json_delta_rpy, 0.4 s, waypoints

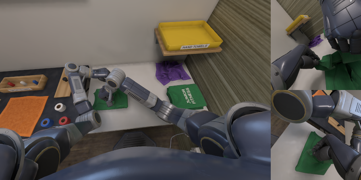R 363 122 933, 0 -19 -98, 17 97 -19, 0, tips 13 40 124, 22 50 126, 2 51 126, -12 47 121, -28 49 109. L 505 122 933, 0 -38 -93, -17 91 -37, 0, tips 14 -42 125, 22 -54 127, 1 -53 126, -13 -47 122, -28 -49 109. Base. Head -6 60. Camera 100 -6 1495, 49 -5 -87, -11 -99 0

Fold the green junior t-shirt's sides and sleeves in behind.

{"right": {"position": {"x": 0.9, "y": 36.2, "z": -34.1}, "rotation": {"roll": -2.4, "pitch": -0.2, "yaw": 0.0}, "thumb": {"thumb_x": 8.0, "thumb_y": 41.8, "thumb_z": -25.6}, "index": {"index_x": -4.8, "index_y": -27.1, "index_z": -15.1}, "middle": {"middle_x": 3.3, "middle_y": -13.3, "middle_z": -8.2}, "ring": {"ring_x": 0.0, "ring_y": -0.2, "ring_z": -0.1}, "little": {"little_x": 0.1, "little_y": 0.7, "little_z": 0.0}}, "left": {"position": {"x": 1.5, "y": 37.5, "z": -34.7}, "rotation": {"roll": -4.8, "pitch": 0.1, "yaw": 0.0}, "thumb": {"thumb_x": 7.3, "thumb_y": -44.8, "thumb_z": -29.2}, "index": {"index_x": -4.2, "index_y": 30.3, "index_z": -15.1}, "middle": {"middle_x": 4.6, "middle_y": 13.8, "middle_z": -8.1}, "ring": {"ring_x": 0.0, "ring_y": -0.6, "ring_z": -0.1}, "little": {"little_x": 0.1, "little_y": 0.0, "little_z": 0.0}}, "base": {"forward": 0.1, "left": 0.0, "turn_left": 0.0}}
